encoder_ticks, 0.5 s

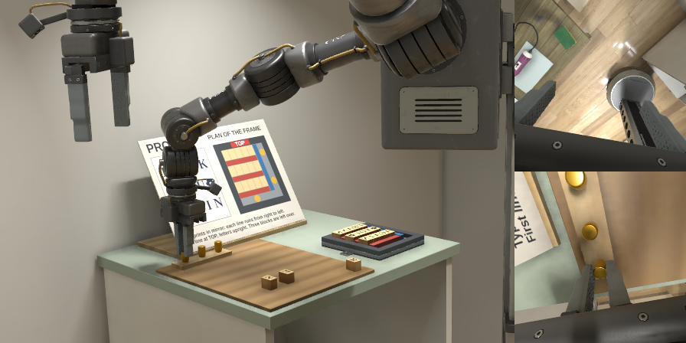R joints 74 13 -114 36 -60 11 -118, 640 -276 47, 1 0 -100, -85 53 -1, 16. L joints -27 135 24 104 -68 34 131, 461 469 456, 0 0 -100, 0 -100 0, 110. Torso joints 906. Camera -31 1496 621, 26 -94 -21, -97 -26 -4
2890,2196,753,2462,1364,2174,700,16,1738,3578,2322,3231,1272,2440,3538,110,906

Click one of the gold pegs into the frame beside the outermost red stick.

2943,2305,812,2694,1314,2082,778,0,1738,3579,2322,3233,1272,2440,3540,110,906
